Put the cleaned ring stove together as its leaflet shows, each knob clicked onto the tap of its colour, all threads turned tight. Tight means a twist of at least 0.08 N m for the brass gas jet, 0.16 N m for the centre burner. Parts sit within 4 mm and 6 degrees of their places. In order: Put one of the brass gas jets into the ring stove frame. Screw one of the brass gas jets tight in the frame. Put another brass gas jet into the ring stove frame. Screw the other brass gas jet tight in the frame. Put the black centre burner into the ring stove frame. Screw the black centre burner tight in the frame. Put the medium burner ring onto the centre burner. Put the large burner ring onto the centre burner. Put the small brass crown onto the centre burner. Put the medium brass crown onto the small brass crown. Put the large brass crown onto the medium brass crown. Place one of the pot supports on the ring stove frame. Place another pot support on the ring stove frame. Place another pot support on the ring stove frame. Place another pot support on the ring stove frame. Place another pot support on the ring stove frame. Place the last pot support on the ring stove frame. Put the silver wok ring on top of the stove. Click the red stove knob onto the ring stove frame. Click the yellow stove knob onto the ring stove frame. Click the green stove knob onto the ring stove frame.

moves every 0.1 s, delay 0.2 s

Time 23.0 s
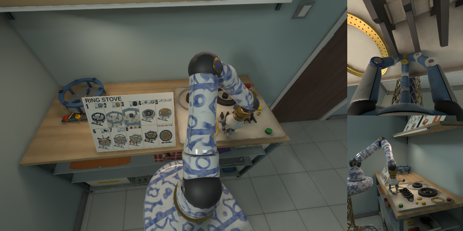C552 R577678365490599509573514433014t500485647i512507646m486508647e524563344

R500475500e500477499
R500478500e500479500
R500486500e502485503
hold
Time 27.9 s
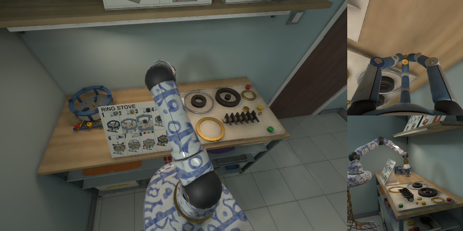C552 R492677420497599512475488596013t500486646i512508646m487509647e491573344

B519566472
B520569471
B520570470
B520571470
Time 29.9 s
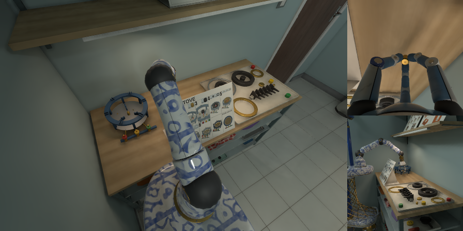C552 R493678420497599512475488596013t500486646i512508646m487509647e491573343

hold
hold
R500499500
R496493500
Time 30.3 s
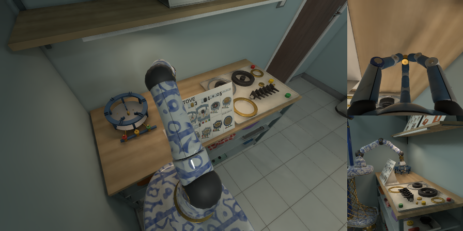C552 R492677420497599512475488596014t500486646i512508646m487509647e491573344

R491487499
R481485498500501500500
R473486498
R463487498500502500500
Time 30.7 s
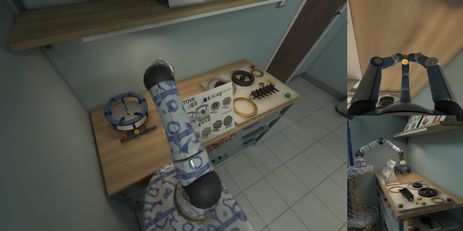C552 R489673420497599512475488596014t500486646i512508646m487509647e490571342

R457486498500502500500
R454486497500502500500
R452485497500502500500
R451485497500502500500
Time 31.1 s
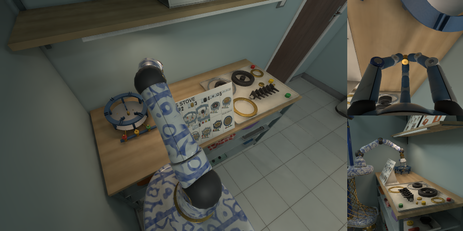C552 R472668419497599512478488597014t500486646i512508646m487509647e482572338

R450486496500502500500
R451487496500502500500
R452488497
R455491497500501501500
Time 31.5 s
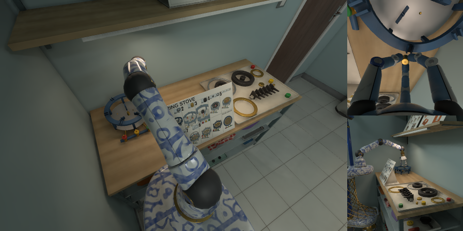C552 R451662417498599512481488597014t500486646i512508646m487509647e475576335

R460495498500502501500
R469503498
R479511499
R490514499
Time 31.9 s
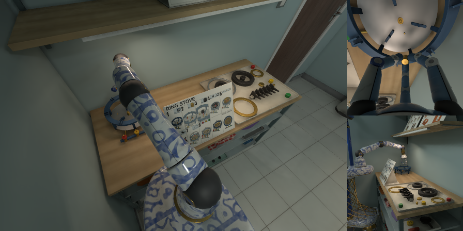C552 R435660416498599512483488598014t500486646i512508646m487509647e470584336

R497513500
R500507500
hold
hold
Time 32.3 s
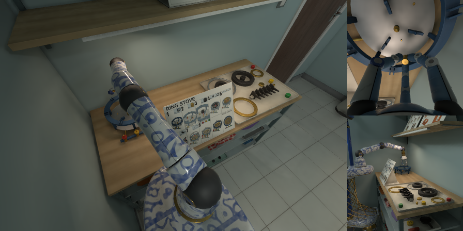C552 R432665415498599511483488598014t500486646i512508646m487509647e469588337

R499508499
R497517497
R496525496
R496528496501501500500
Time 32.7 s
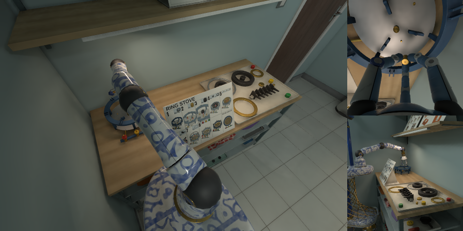C552 R431668415498599511483488598014t500486646i512508646m487509647e468589337

R497528496e492513499
R497526496e492513498
R498520498
R500515500
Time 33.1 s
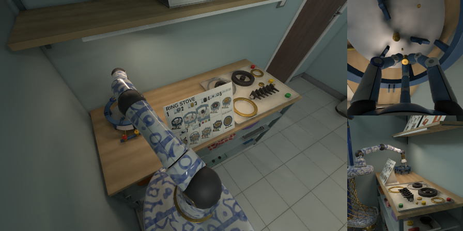C552 R430680413498599512484488598014t500486646i512508646m487509647e466594336

R500508500
hold
hold
hold
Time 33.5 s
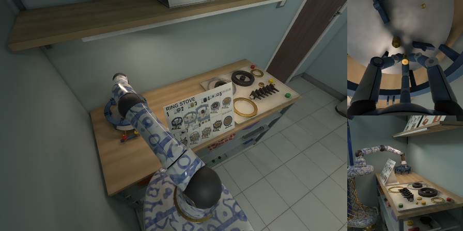C552 R430684413498599512484488598014t500486646i512508646m487509647e465597336

hold
R501500499
R503501498
R503501497
R502502498
R500504499
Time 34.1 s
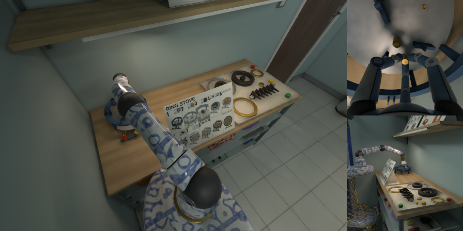C552 R430684413498599512484488598014t500486646i512508646m487509647e465595336

R500505500
R500505500
R500505500
R500505500
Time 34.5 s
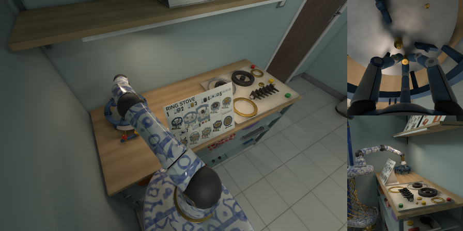C552 R430686412498599512484488598014t500486646i512508646m487509647e465596336

R500504500
R500499500t501506497i490495495m515493492
R500498499t501506497i491496496
hold
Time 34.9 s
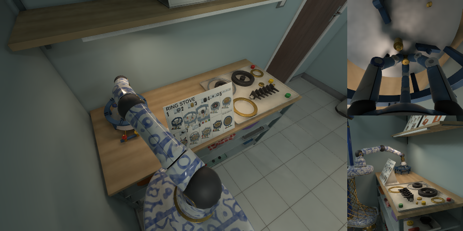C552 R430688413498599512484488598013t500487646i512508646m486509647e465597336

hold
Rt501505497i490496495
hold
Rt501505498i491496496m513493493
Rt500502499i496498498m506497497
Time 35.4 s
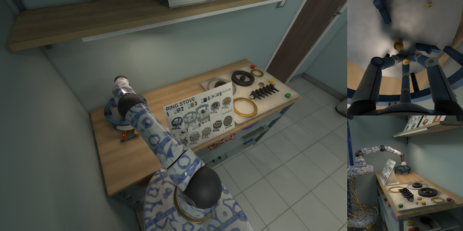C552 R430688412498599512484488598014t500487645i512508647m487510647e465597336

Rt500500501i501500500m499500500
R500498499t500499500i501501500m499501500
Rt500498500i501501500m499501500
R500499500t500498500i501501500m499500500
Rt500498500
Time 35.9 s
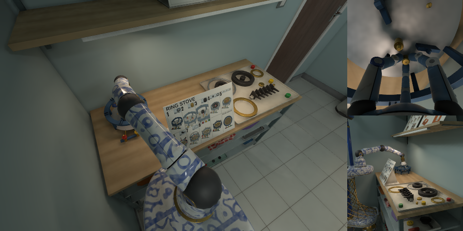C552 R430687412498599512484488598018t500486646i514510647m484511648e465597336

R500500500m500500499
Ri501500500
R500497500
R500493499
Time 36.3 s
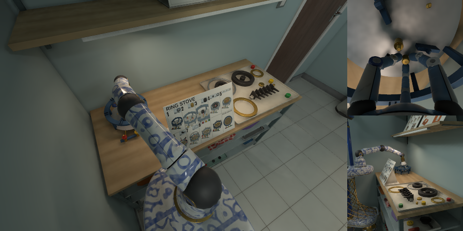C552 R430687412498599512484488598020t500484646i515510647m484511647e465597336

R501489501497500501500
R502487503494500502500
R503491504t500499500m500499500
R501496502498499501500
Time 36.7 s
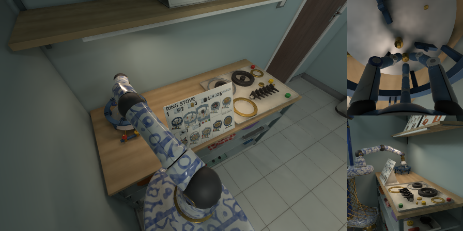C552 R431683413497600508484491598020t500484646i515510647m484512647e467597338

Rt500498501m500498500
Ri501499500
Rt500500501i499498500m501498500
R500499499500484499500t500505500i495496500m504497500
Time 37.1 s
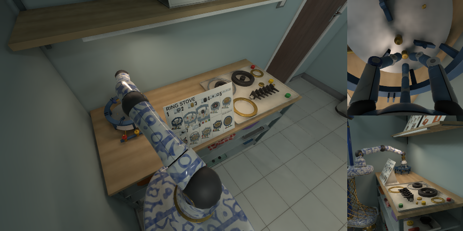C552 R431682413496600507483493598021t500482647i515510647m484510647e468597339

R501500499501463498500
R501500499502449497500t500505500m505497500
R500500499502445496500t500504498i494497497m506497497
R500499499502444496500t500501500i499500500m502499500
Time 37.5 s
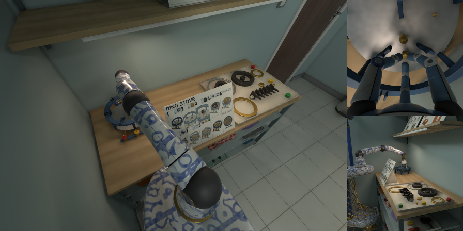C552 R431683413496600506443492582011t500487647i511506647m487507647e469596340

R500500500502443497500
R500500500502444497500i502501501
R500500500502444497500
R500499500502444497500e503499502
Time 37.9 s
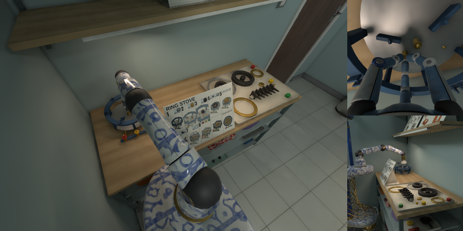C552 R431683413496600506401495515008t500488647i510506647m489506647e472595341

R500499500502444496500
R499500499502444496500
R500500500502444497500
R501500500502444497500
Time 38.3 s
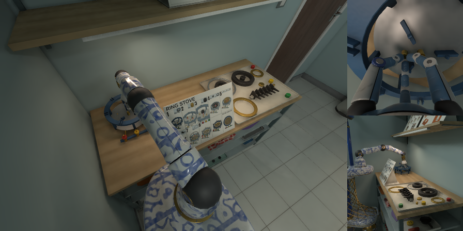C552 R431682413496600506421501439009t500488647i511506647m489506647e473595342

R500500500502444497500
R499500499502444497500
R500500500502444497500
R500499500502460498500
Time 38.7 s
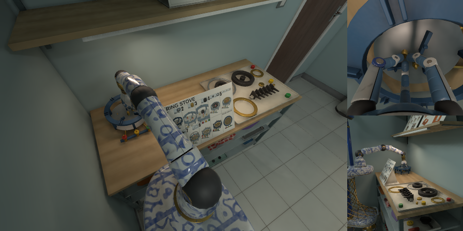C552 R431682413496600506489506401009t500488647i511506647m489506647e476595344

R501500500501482499500
hold
hold
hold
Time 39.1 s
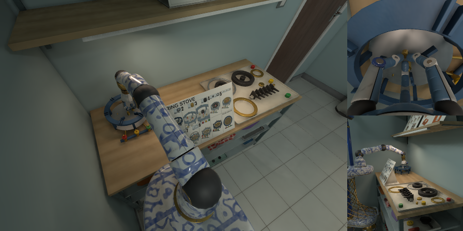C552 R431682413496600506525507403009t500488647i511506647m489506647e477594345

R499502500
R499506500
R499508500
R499508500
R499507500499515501500
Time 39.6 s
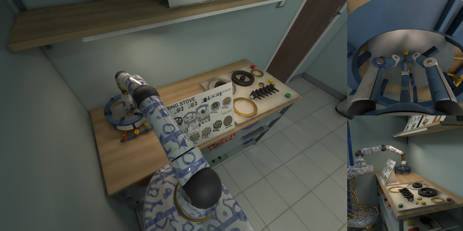C552 R431684413496600506525507403009t500488647i510506646m489506647e477596345

R499506500498536502500
R500505500498550503500
R500504500498555503500
R501504500497555503500
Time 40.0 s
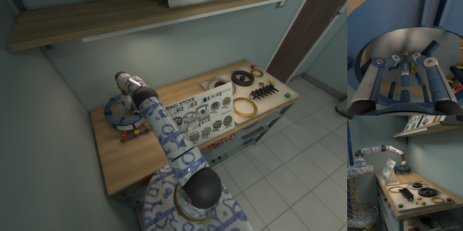C552 R431685413496600507483506402008t500488646i510506646m489506647e475597345

R501504499497555503500
R501504499497555503500
R501503499498555503500i501500501
R500504499498555503500
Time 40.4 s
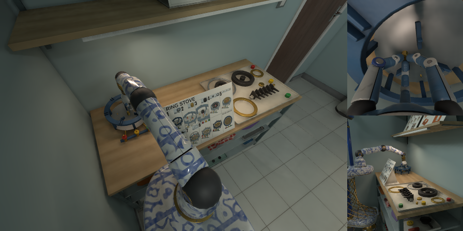C552 R431684413496600507419500442008t500489646i510506646m489506647e474597343

R500504499497556503500t500499501i501499501
R500504499497555503500t500498501
R500503499498554504500
R500503499498555504500t500497502
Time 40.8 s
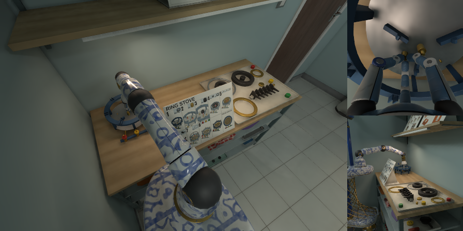C552 R431685413496600506401495516008t500490646i511507647m489506647e472598342

R500503499497555504500
R500504499497555503500t500496502
R500504499498555503500
R500504499498555503500t500495502i500499499
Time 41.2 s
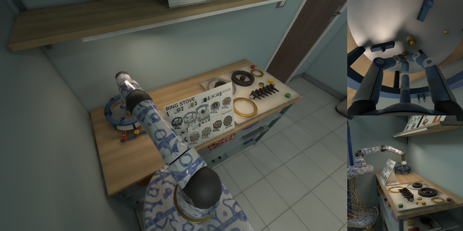C552 R431685413496600506441492580007t500490646i511506647m489507647e470598341

R500503499498555503500t500494503m500498500
R500503499498555504500
R500503499498555504500t500499501
R500503499497555504500t500502499i499501500m498496500
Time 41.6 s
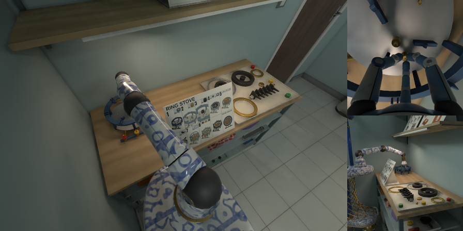C552 R431685413496600507515494599011t500485648i511505647m491508646e468598340

R500504499497556503500t500503498
R499504499497555503500t500503498m497495500
R499503499498555503500
R499503499498555504500t500502499m497495501
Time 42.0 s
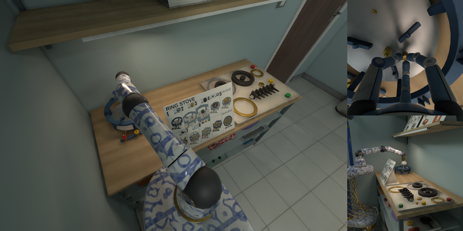C552 R431685413496600506580499560009t500487647i511506647m491508646e467600339

R500503499498555504500m497495501
R499503500498555503500
R499504500498555503500m497496501
R499503500498555504500i500501500m497497501
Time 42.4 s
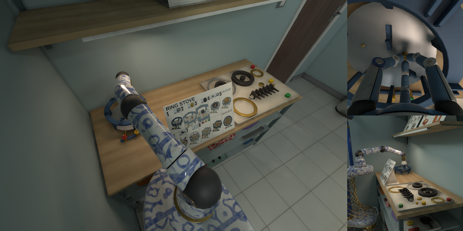C552 R431685413496600506599505487007t500488646i510506646m490505646e466601338

R499503500498554504500t500500501
R499503500498539502500m497498501
R499503500499519501500i500502501m498500501
Rt500499500
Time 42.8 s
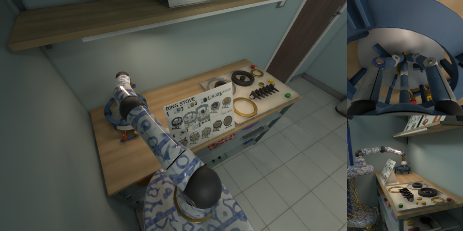C552 R431685413496600506567507426008t500489647i511505646m488503647e465602337

hold
Rm500502500
R500502500t500499500
R500500500m501503500
R500496499i500502501
R500493499500499500500i500502501m502502500
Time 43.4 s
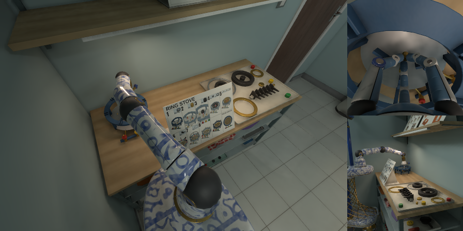C552 R431685413496600506563507423009t500488647i510506646m488504647e465602337

R501493500501483499500i500500501
R501496500502461498500i500499500m501500500
R501499500502447497500
R500500500502443497500i500499499
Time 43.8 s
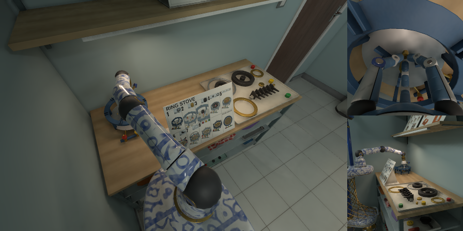C552 R431683413496600507575507434009t500488647i511507647m489507647e465599337

R500500500502442496500
R500499500502442496500
R500499500502442497500
R500500500502442497500e502499502
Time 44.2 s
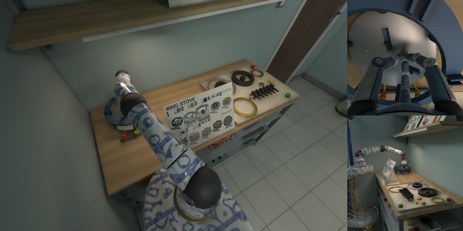C552 R431683413496600506599503510009t500488647i510506647m489506647e467598338

R501500500502442497500
R499500499502441497500
R500500500502442497500
R500500500503442496500
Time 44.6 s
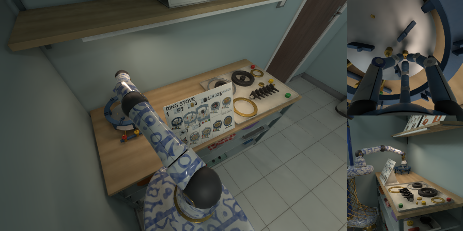C552 R431683413496600506559498581009t500488647i510506647m489506647e469597339

R501500500503443496500
R500500499502442496500
R500500500502442497500
R500500500502442497500
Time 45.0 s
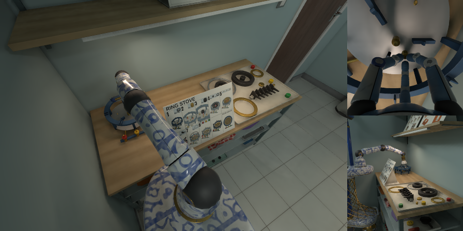C552 R431683413496600507480492598009t500488647i510506647m489506647e471595341

R500499500502442496500
R500499500502442496500
R500500500502442496500
R500500499502442497500
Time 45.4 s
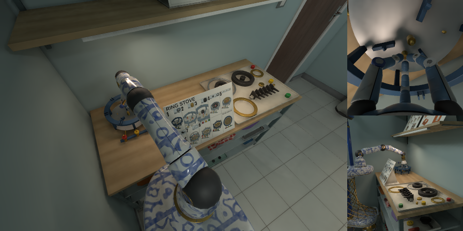C552 R431683413496600507414493550009t500488647i510506647m489506647e473595342

R500500499502442497500
R500500500502442497500
R500500500502442496500e503502502
R500500500502442496500
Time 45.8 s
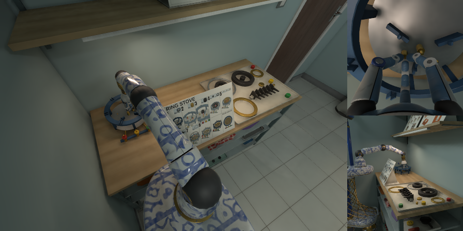C552 R431683413495600506405497470009t500488647i510506647m489506647e476595344

R500500499502442497500
R500500500502442497500
R500499500503442497500
R500500499503443497500
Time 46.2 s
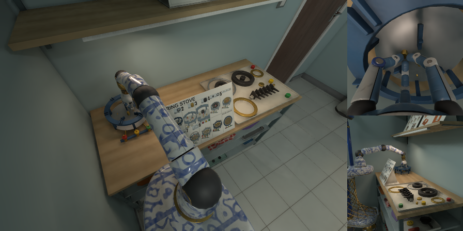C552 R431683413496600506458503409009t500488647i510506647m489506647e478595345

R500499500502459498500
R500500500501481499500
R500500500
hold
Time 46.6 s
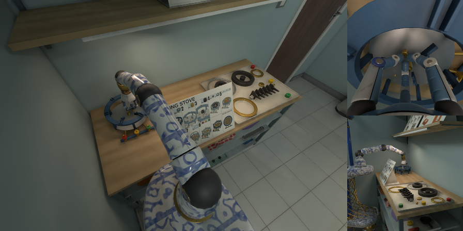C552 R431683413496600507524507403009t500488647i510506647m489506647e480595347

hold
R500502500
R499506500
R499509500
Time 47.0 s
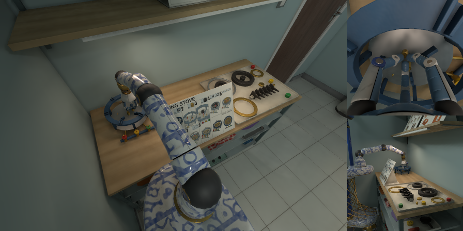C552 R431683413496600507525508404009t500488647i510506647m489506647e480595347

R500509500500501500500
R500507500499516501500
R499506500498536502500
R499505500498550503500
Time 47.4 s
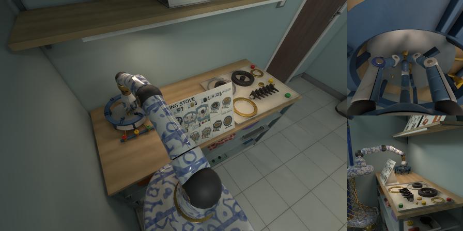C552 R431685413496600507523508403008t500488646i510506646m489506647e479597347

R500504500497555503500i501500502
R500504500497555503500
R501504500497555503500
R501504499498555503500t500500501i502500502
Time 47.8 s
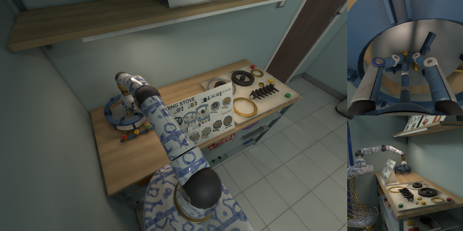C552 R431685413496600506455504411008t500488646i509506646m489506647e477597346

R501504499498555503500t500500501
R501504499497554503500i504501502
R501504499497554503500
R500504499497555503500
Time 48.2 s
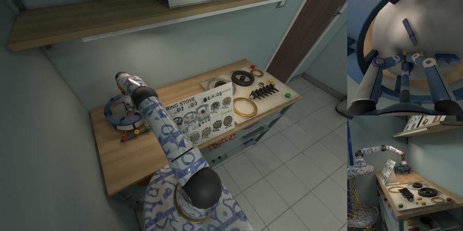C552 R431685413496600507405498468006t500489646i508506646m489506647e475596344

R500504499498555503500i503500501
R500503499498556504500t500496502
R500504499498555504500i499499499
R500504499497555504500t500495502
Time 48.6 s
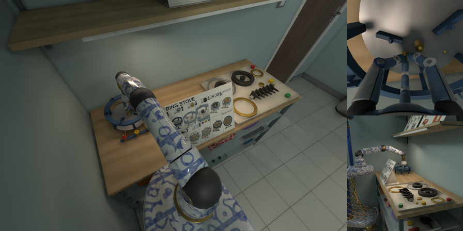C552 R431685413496600507410493543008t500491646i512507648m489506647e473597343

R500504499497555503500t500494503i498500499
R500503499497555503500
R500503499498554503500t500493503
R500504499498555503500t500492503
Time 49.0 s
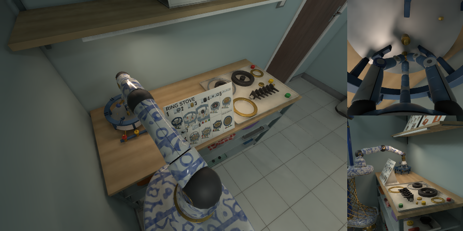C552 R431685413496600506467493594007t500491645i511506647m490507647e471598342

R499504499498555504500m499498500
R499503499498555504500t500494502
R500503499498555503500t500501500m499497500
R500503499497555503500t500504499
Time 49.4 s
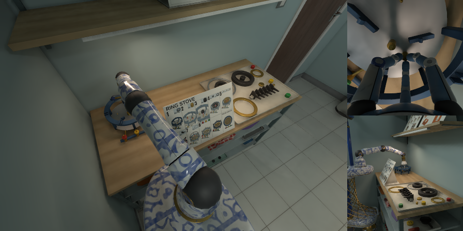C552 R431685413495600507543496590011t500484648i511506647m490508647e469598340

R499503499497555504500t500505498
R499504499498555504500m498497500
R499504499498555503500
R500503500498555503500
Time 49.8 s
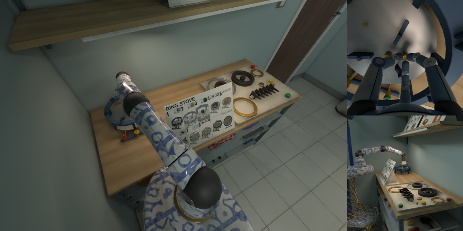C552 R431685413495600506594502534009t500487647i511506647m490507646e468599339

R500503500498554503500t500501499
R499504500498555504500i499501500
R499504500498554504500
R499503500498539503500
